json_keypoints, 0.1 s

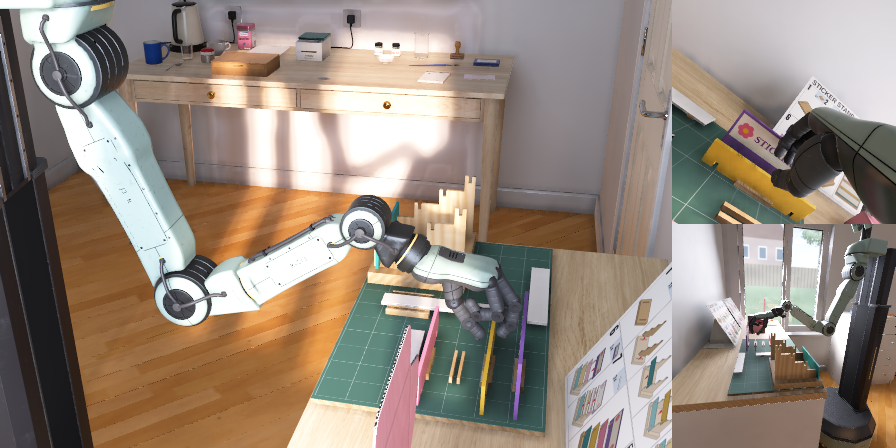R 723 -77 99, 36 -9 -93, 92 -14 37, 19, tips 19 37 149, 31 75 150, 8 75 150, -13 49 80. Base. Camera 594 -1201 793, -9 90 -42, 100 9 -2
{"arm": {"points": [680.6, -66.6, 210.9, 705.5, -74.5, 92.2, 741.2, -80.0, 106.4], "thumb": [19.1, 37.0, 148.6], "index": [31.0, 75.0, 150.2], "middle": [8.3, 74.8, 149.5], "ring": [-13.3, 48.7, 79.6]}, "base": [0.0, 0.0, 0.000]}

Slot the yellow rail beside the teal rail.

{"arm": {"points": [680.7, -66.6, 209.8, 705.2, -74.1, 90.9, 741.4, -79.7, 105.3], "index": [31.0, 74.3, 150.2]}, "base": [0.1, 0.0, 0.000]}
